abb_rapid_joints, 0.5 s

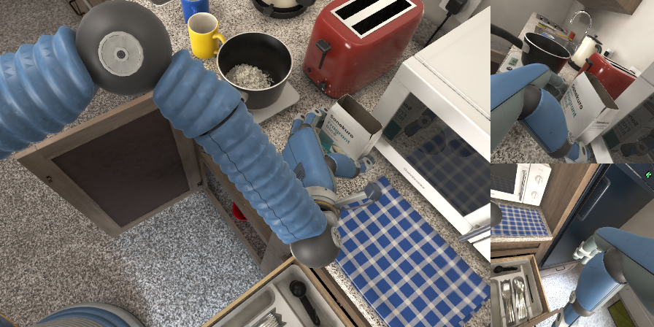R joints 137 5 65 104 94 64 -84, 590 111 700, 0 0 -100, 100 0 0, 154, tips 26 -17 196, 37 167 199, 7 168 200, -22 168 194. L joints 111 36 30 85 63 92 30, 748 700 522, 59 63 -50, 73 -68 0, 113, tips 27 -2 198, 42 -141 200, 11 -141 200, -18 -68 90. Torso joints 320. Camera 571 256 1237, -4 43 -90, 99 15 3
T_ROB_R: MoveAbsJ [137.4,4.7,65.0,104.1,94.4,64.2,-83.8], vmax, fine, tool0;
T_ROB_R: g_MoveTo 153.6;
T_ROB_R: Set_thumb [26.3,-17.3,196.4];
T_ROB_R: Set_index [37.1,167.0,198.5];
T_ROB_R: Set_middle [7.0,167.8,199.6];
T_ROB_R: Set_ring [-22.1,168.4,193.7];
T_ROB_L: MoveAbsJ [111.0,35.8,30.0,84.7,63.2,91.8,29.8], vmax, fine, tool0;
T_ROB_L: g_MoveTo 113.2;
T_ROB_L: Set_thumb [26.7,-2.0,197.7];
T_ROB_L: Set_index [42.5,-141.0,199.5];
T_ROB_L: Set_middle [11.1,-141.2,199.5];
T_ROB_L: Set_ring [-18.4,-68.5,90.3];
Set_torso [320.5];

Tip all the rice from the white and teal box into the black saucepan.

T_ROB_L: MoveAbsJ [110.9,35.8,30.1,84.6,63.2,91.8,29.8], vmax, fine, tool0;
T_ROB_L: g_MoveTo 143.4;
T_ROB_L: Set_thumb [26.6,10.0,197.8];
T_ROB_L: Set_index [42.3,-159.4,199.7];
T_ROB_L: Set_middle [11.2,-159.9,199.6];
T_ROB_L: Set_ring [-18.3,-63.7,102.2];
